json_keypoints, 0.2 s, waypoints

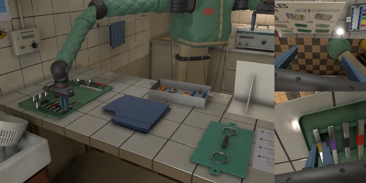R 557 -996 23, 0 0 -100, -66 -75 0, 11. L 657 4 397, 0 0 -100, -81 -59 0, 110. Base. Camera 1707 -850 589, -90 18 -40, 20 98 0
{"right": {"points": [557.4, -995.9, 142.8, 567.5, -984.3, 22.8, 547.2, -1007.6, 22.8]}, "left": {"points": [657.0, 3.3, 517.1, 604.5, -34.9, 397.1, 709.3, 42.0, 397.1]}, "base": [0.0, 0.0, 0.000]}

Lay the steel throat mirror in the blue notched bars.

{"right": {"points": [557.6, -996.5, 155.1, 564.3, -989.2, 35.1, 551.1, -1004.3, 35.1]}, "left": {"points": [657.3, 3.3, 517.1, 604.7, -34.9, 397.1, 709.5, 42.0, 397.1]}}
